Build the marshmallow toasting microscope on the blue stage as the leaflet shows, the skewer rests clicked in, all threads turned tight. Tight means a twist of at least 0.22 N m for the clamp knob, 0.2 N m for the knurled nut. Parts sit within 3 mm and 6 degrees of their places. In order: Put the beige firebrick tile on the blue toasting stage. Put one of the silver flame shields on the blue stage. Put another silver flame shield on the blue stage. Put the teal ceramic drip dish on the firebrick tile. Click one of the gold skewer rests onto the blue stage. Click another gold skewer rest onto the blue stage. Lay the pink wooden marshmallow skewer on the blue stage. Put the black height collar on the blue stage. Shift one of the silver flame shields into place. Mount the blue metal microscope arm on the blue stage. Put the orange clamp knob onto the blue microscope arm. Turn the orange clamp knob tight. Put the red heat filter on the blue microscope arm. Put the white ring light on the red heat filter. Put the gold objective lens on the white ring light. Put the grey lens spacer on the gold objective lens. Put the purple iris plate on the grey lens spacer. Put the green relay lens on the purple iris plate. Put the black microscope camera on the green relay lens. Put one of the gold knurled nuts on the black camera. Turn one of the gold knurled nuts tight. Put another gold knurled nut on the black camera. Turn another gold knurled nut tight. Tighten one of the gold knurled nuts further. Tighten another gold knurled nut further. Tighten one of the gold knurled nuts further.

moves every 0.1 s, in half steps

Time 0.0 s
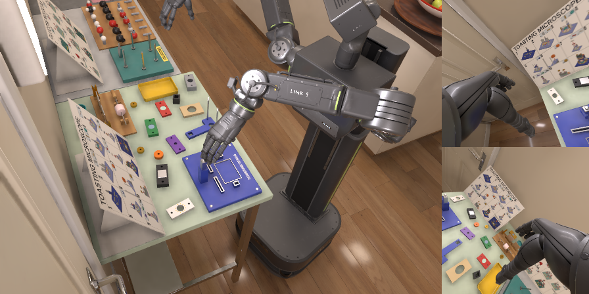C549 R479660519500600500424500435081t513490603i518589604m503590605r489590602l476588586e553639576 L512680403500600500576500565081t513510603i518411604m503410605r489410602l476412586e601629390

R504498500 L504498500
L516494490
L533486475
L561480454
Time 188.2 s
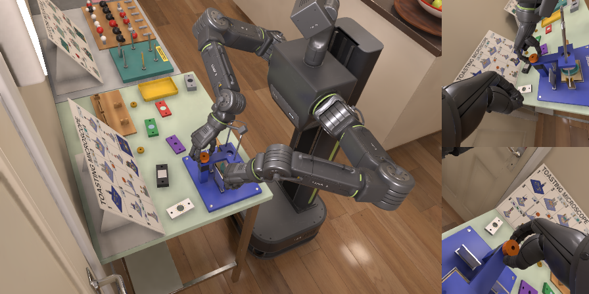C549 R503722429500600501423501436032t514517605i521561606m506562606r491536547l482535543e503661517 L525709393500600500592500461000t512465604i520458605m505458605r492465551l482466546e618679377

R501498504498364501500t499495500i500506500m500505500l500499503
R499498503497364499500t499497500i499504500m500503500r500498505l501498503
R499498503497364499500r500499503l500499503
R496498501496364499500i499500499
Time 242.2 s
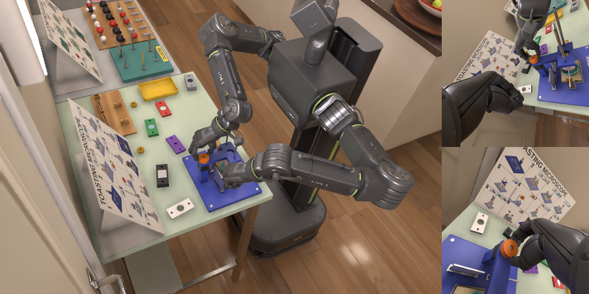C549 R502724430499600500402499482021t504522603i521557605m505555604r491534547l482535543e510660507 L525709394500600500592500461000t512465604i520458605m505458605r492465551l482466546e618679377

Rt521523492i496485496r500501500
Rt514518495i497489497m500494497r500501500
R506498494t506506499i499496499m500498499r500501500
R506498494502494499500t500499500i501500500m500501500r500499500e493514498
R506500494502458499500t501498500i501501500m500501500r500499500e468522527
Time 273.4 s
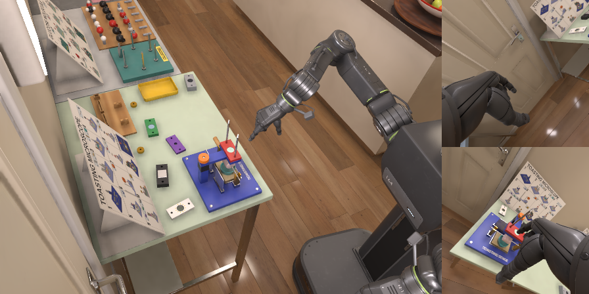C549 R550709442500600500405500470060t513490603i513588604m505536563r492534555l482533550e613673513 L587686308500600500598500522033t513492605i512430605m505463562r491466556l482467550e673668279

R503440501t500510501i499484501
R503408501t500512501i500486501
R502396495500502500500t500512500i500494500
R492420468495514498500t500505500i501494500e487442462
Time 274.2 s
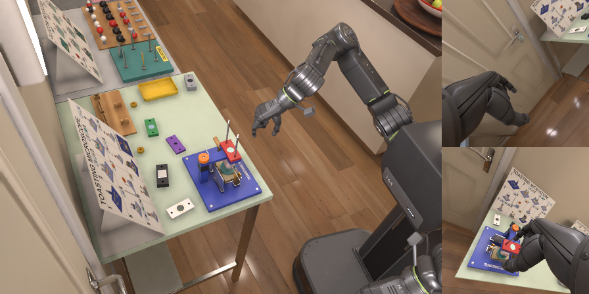C549 R545694428502600492400501490032t513508605i513570606m505537562r492534556l483533550e607659502 L587686307500600500598500522033t513492605i512430605m505463562r491466556l482467550e673668279

R465538394479546502500i500504499e448460403
R462540400479546502500e448466401
R457540408479548504500
R447540419480548506500
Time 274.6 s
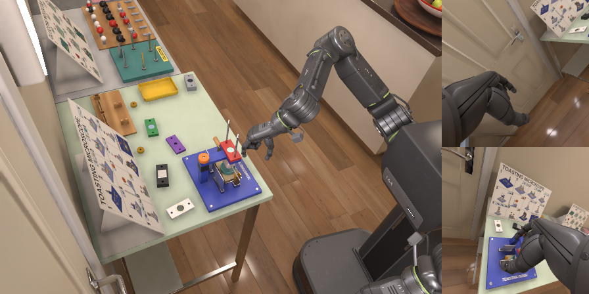C549 R539700412498598481401501516035t513507605i513572605m505536562r492534556l482533550e599654486 L587686307500600500598500522033t513492605i512430605m505463562r491466556l482467550e673668279

R439540430479548507500
R430542444480548508500
R424542458480548508500
R417540471480546510500e461522425
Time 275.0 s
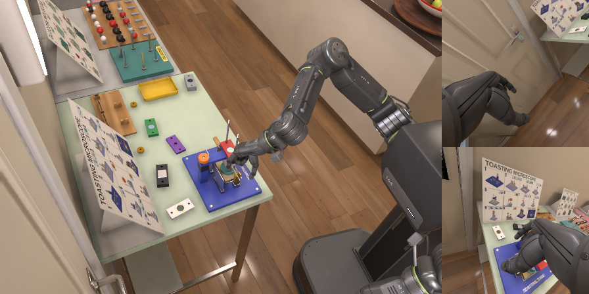C549 R527707402489596473409501541035t513507605i513572605m505536562r492534556l482533550e592654473 L587686307500600500598500522033t513492605i512430605m505463562r491466556l482467550e673668279

R409540484481546512500e463528429
R401540495482548514500e464536431
R395540505483548515500e465544433
R389540512483548515500e464552431
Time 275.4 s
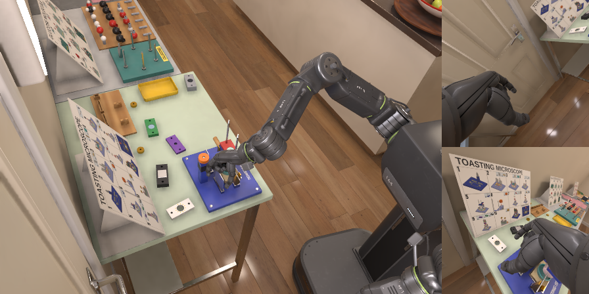C549 R511713401476592469422501562035t513507605i513572605m505536562r492534556l482533550e586659462 L587686307500600500598500522033t513492605i512430605m505463562r491466556l482467550e673668279

R388542515486548516500
R389546517486546516500
R400556516489542517500e464590426
R428576513491532514500
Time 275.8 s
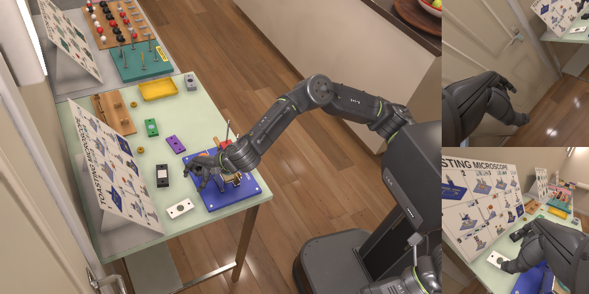C549 R493720402462587470439501579035t513507605i513572605m505536562r492534556l482533550e580669450 L587686307500600500598500522033t513492605i512430605m505463562r491466556l482467550e673668279

R458598510
R484610508e481578485
R495616507e485576492
R501608506
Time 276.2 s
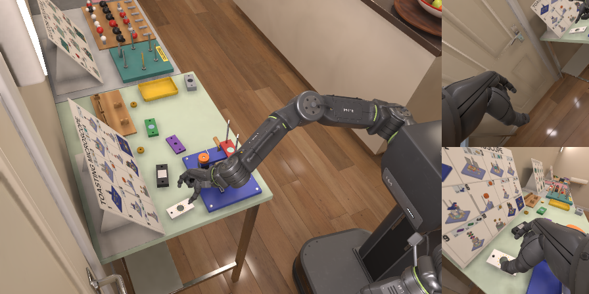C549 R489737403458586471444500583035t513507605i513572605m505536562r492534556l482533550e577682446 L587686307500600500598500522033t513492605i512430605m505463562r491466556l482467550e673668279

R501594506
R504564503
hold
hold
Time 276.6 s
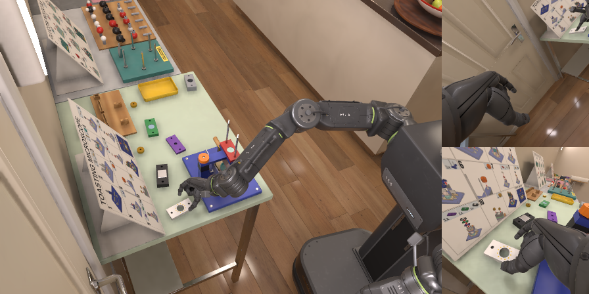C549 R489747404457586471444500583035t513507605i513572605m505536562r492534556l482533550e576689446 L587686307500600500598500522033t513492605i512430605m505463562r491466556l482467550e673668279

hold
hold
hold
R500518504500502500500
R501534506
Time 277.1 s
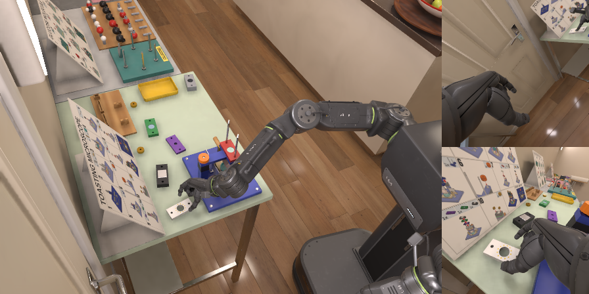C549 R489749404457586471444500583035t513507605i513572605m505536562r492534556l482533550e576690445 L587686307500600500598500522033t513492605i512430605m505463562r491466556l482468550e673668279

R501548506e498544492 Le497500499
R500548504500502500500e498546492
R502536504
R502520504
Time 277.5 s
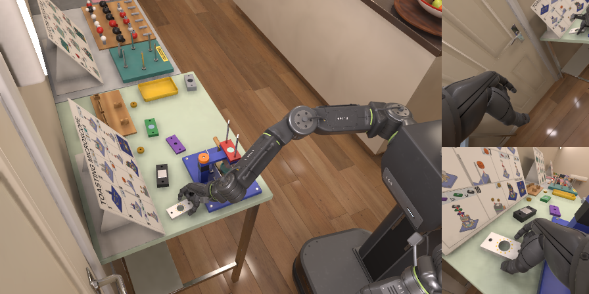C549 R489756404457586472445500583035t513507605i513572605m505536562r492534556l482533550e576695445 L587686307500600500598500522033t513492605i512430605m505463562r491466556l482467550e673668279

hold
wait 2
Rt498500500
Rt498503500i499496500
Rt499505500i500494500
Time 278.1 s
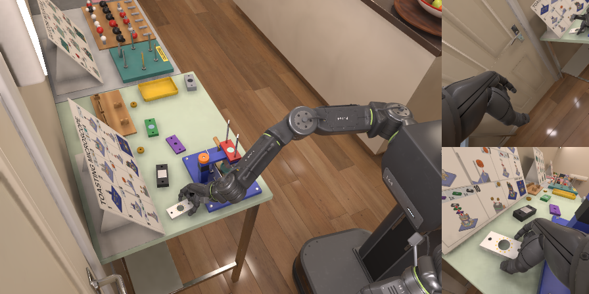C549 R489756404457586472445500584034t514507605i513571605m505536562r492534556l482533550e576696445 L587686307500600500598500522033t513492605i512430605m505463562r491466556l482467550e673668279

hold
Ri500495500
Rt499504500i500495500
Rt499504500
Rt498504500i499495500
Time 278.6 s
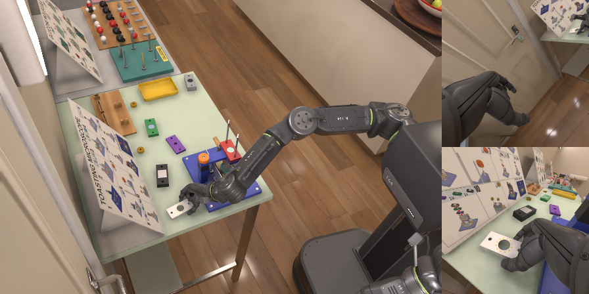C549 R489756404457586472445500584028t514511605i513565605m505536562r492534556l482533550e576696445 L587686307500600500598500522033t513492605i512430605m505463562r491466556l482467550e673668279

Rt498505500i499495500
hold
Rt499505500i500495500
Rt499501500i500499500
Rt499506499i501493499m500500499r500500499l500500499
Rt499512498i501488498m500500497r500500497l501500498
Rt500516497i502484497
